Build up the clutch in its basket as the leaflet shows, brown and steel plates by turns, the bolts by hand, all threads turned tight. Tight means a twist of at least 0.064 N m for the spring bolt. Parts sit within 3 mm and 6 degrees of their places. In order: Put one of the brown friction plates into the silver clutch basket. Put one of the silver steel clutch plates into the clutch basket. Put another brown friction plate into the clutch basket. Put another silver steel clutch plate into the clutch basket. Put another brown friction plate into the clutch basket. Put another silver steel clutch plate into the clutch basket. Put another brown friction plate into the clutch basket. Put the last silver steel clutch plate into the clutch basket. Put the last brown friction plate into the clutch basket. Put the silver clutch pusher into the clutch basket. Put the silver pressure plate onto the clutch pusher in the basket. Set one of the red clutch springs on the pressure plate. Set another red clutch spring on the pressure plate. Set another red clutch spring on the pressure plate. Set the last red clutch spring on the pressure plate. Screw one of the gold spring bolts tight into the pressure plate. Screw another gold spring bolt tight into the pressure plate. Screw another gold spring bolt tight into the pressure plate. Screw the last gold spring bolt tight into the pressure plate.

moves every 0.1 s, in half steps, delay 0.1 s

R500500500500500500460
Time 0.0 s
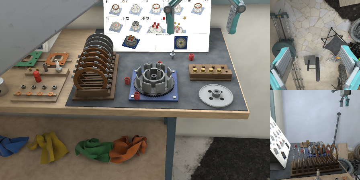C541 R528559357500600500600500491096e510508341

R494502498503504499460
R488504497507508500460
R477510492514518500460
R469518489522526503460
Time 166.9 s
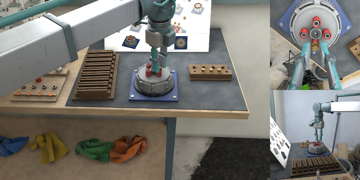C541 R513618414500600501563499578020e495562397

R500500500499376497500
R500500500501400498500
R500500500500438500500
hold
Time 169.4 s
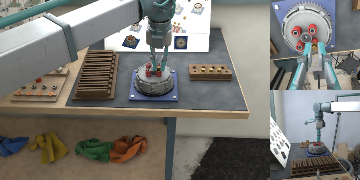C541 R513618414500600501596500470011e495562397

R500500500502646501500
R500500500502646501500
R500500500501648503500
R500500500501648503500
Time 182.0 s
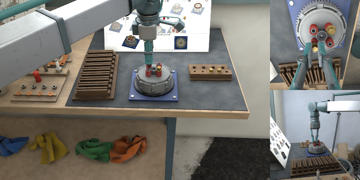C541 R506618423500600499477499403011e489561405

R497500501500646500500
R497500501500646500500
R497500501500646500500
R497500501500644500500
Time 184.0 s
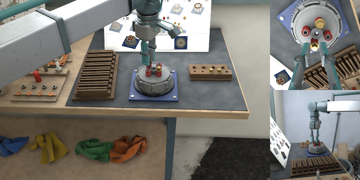C541 R505618423500600499451499413020e489561406

R500500500502354501500
R500500500500354500500
R500500500500354500500
R500500500500352500500
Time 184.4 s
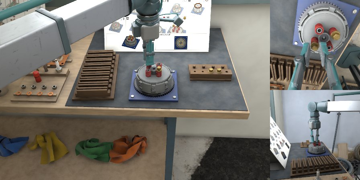C541 R505618423500600499532500405020e489561405

R500500500500352500500
R500500500500352500500
R500500500500354500500
R500500500500354500500
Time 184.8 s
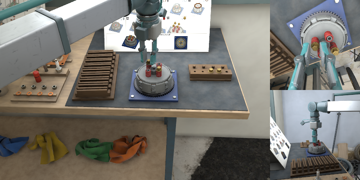C541 R505618423500600499592500460020e488561405

R500500500500354500500
R500500500499352502500
R500500500499352502500
R500500500499352502500
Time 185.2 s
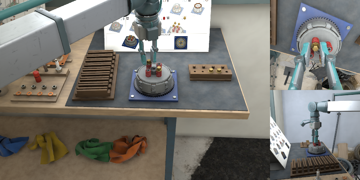C541 R505618423500600500591500541020e488561405

R500500500502354501500
R500500500502358501500
R500500500502376501500
R500500500500400500500
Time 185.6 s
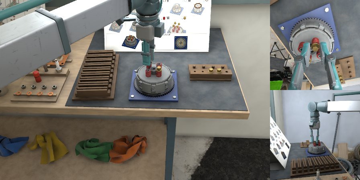C541 R505618423500600500531500595020e489561405

R500500500500436500500
hold
hold
R500500500500498500480
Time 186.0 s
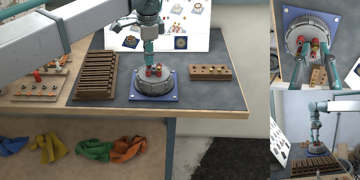C541 R505618423500600500486500599020e489561405

hold
hold
hold
hold
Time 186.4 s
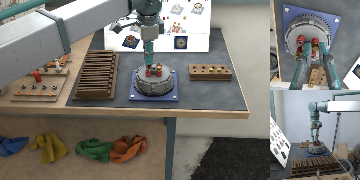C541 R505618423500600500485500599012e489561405

hold
hold
hold
R500500500500548500500
R500500500500594500500
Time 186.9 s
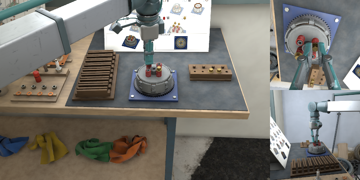C541 R505618423500600500485500599011e489561405

R500500500500632500500
R500500500500642500500
R500500500500646500500
R501500498500646500500
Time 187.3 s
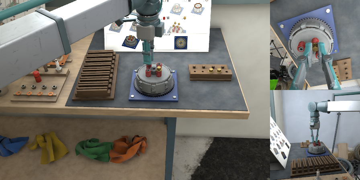C541 R505618424500600500544500590011e489561405

R501500498500648500500
R499500497498648499500
R499500497498648499500
R499500497498646499500
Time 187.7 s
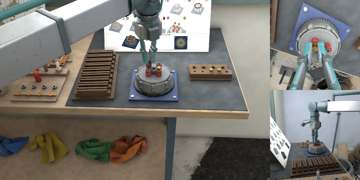C541 R506618424500600500596500528011e489561405

R499500497500646500500
R499500497500646500500
R498500499500648500500
R497500498499648502500
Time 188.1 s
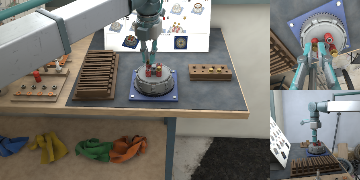C541 R506618424500600500585500448011e489561405

R497500498499648502500
R497500498499646502500
R497500498500646500500
R497500498500646500500
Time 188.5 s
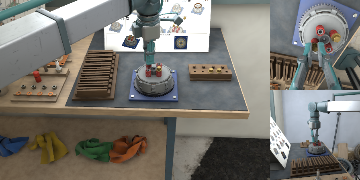C541 R506618424500600500518500402011e489561405

R496500499500648500500
R497500501499648502500
R497500501499648502500
R497500501500646500500
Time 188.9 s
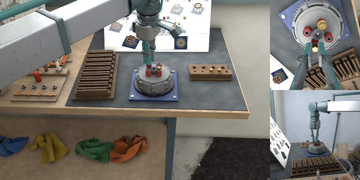C541 R506618423500600500439500421011e489561405

R497500501500646500500
R497500501500642500500
R497500501500626500500
R499500502500600500510
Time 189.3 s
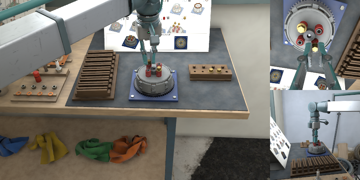C541 R506618423500600500400500491011e489561405

R499500502500562500509
R499500502500532500500
hold
R500500500500496500500
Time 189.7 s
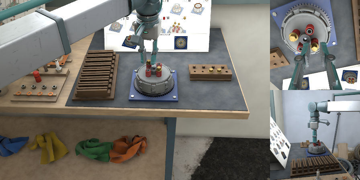C541 R505618424500600500407500535020e489561405

R500500500500454500500
R500500500500408500500
R500500500500372500500
R500500500500358500500
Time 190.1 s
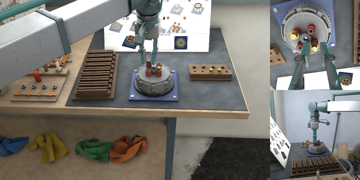C541 R505618423500600500402500517020e489561405

R500500500500354500500
R500500500500352500500
R500500500500352500500
R500500500500352500500
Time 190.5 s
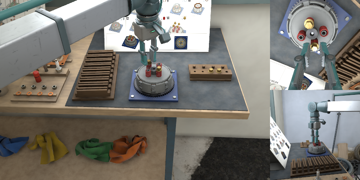C541 R505618423500600500420500440020e488561405

R500500500499354502500
R500500500499354502500
R500500500499354502500
R500500500500352500500
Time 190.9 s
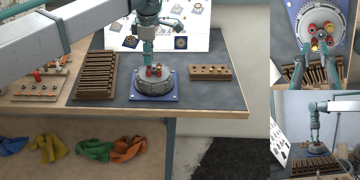C541 R505618423500600499491499400020e488561405

R500500500502352501500
R500500500502352501500
R500500500500354500500
R500500500500354500500
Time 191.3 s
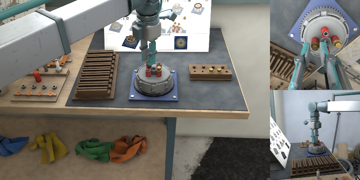C541 R505618423500600500568500427020e488561405

R500500500500354500500
R500500500500352500500
R500500500500352500500
R500500500500352500500
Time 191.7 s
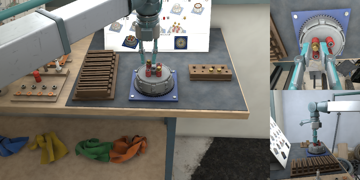C541 R505618423500600500600500501020e488561405

R500500500500354500500
R500500500500354500500
R500500500500354500500
R500500500500356500500
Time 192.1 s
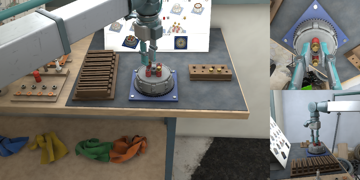C541 R505618423500600500566500575020e488561405

R500500500500374500500
R500500500500400500500
R500500500500438500500
hold
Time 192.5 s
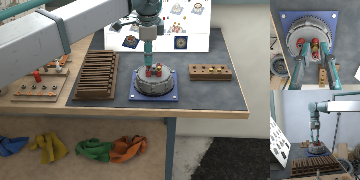C541 R505618423500600500499500600020e488561405

hold
R500500500500498500480
hold
hold
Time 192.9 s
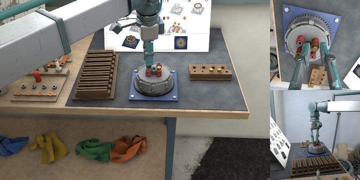C541 R505618423500600500485500599020e488561405

hold
hold
hold
hold
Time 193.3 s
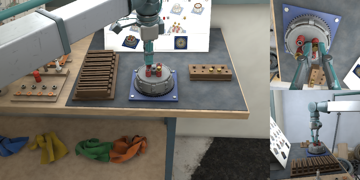C541 R505618423500600500485500599011e488561405

hold
R500500500500546500500
R500500500500592500500
R500500500500630500500
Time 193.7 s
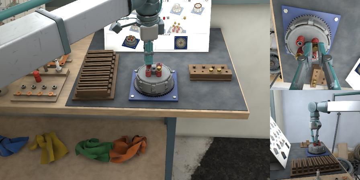C541 R505618423500600500496500600011e488561405

R500500500500642500500
R500500500500646500500
R501500498500648500500
R501500498500648500500
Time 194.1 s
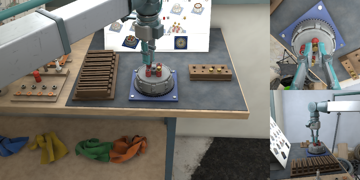C541 R505618424500600500569500573011e488561405

R499500497500648500500
R499500497500648500500
R499500497500648500500
R499500497500646500500
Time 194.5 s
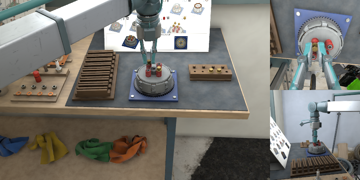C541 R506618424500600500600500497011e489561405

R498500499500646500500
R498500499500646500500
R497500498500648500500
R497500498500648500500
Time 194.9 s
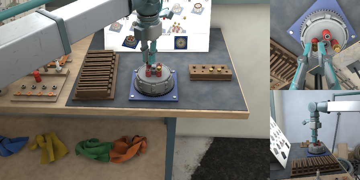C541 R506618424500600500565500424011e489561405

R497500498500648500500
R497500498500646500500
R497500498500646500500
R497500501500646500500
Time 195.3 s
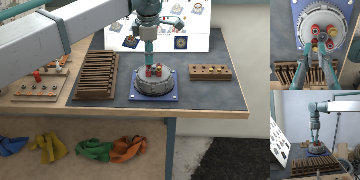C541 R506618423501600500487500401011e488561405

R497500501500648500500
R497500501500648500500
R497500501500648500500
R497500501500646500500
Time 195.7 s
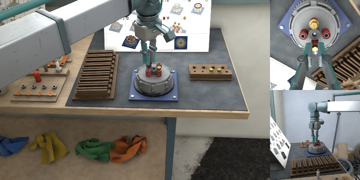C541 R506618423500600499418500443011e488561405

R497500501500642500500
R497500501500624500500
R499500502500600500510
R499500502500564500509
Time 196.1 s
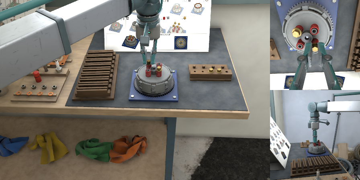C541 R506618423500600499401500517011e489561405

hold
hold
R500500500500494500500
R500500500500454500500
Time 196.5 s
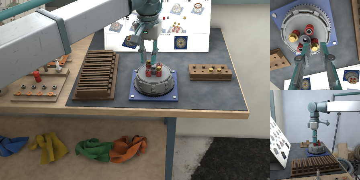C541 R505618424500600499407500537020e489561406

R500500500500408500500
R500500500500372500500
R500500500500358500500
R500500500500354500500
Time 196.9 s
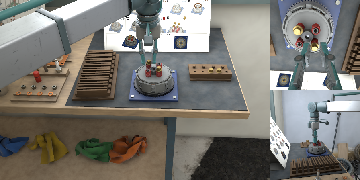C541 R505618424500600499401500488020e489561406

R500500500500354500500
R500500500500352500500
R500500500500352500500
R500500500499352502500
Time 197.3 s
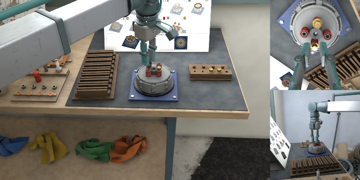C541 R505618424501600499442500418020e488561405

R500500500499354502500
R500500500499354502500
R500500500500354500500
R500500500500352500500
